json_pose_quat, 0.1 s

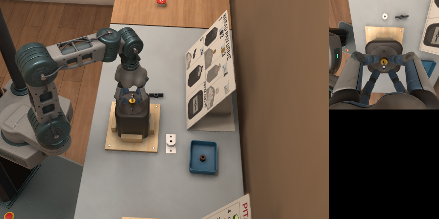R 402 226 201, 0 0 -100, 93 -37 0, 42, tips 0 -31 157, 30 0 157, 0 30 157, -30 0 157. Base. Camera 860 -593 1360, -22 56 -80, 91 41 3
{"arm": {"position": [0.402, 0.226, 0.201], "rotation": [0.000, -0.828, -0.561, -0.001], "gripper": 0.042, "thumb": [0.000, -0.031, 0.157], "index": [0.030, 0.000, 0.157], "middle": [0.000, 0.030, 0.157], "ring": [-0.030, 0.000, 0.157]}, "base": [0.000, 0.000, 0.000]}

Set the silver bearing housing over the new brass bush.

{"arm": {"position": [0.410, 0.226, 0.217], "rotation": [-0.001, -0.828, -0.561, 0.000], "gripper": 0.048, "thumb": [0.000, -0.034, 0.157], "index": [0.034, 0.000, 0.157], "middle": [0.000, 0.033, 0.157], "ring": [-0.033, 0.000, 0.157]}}
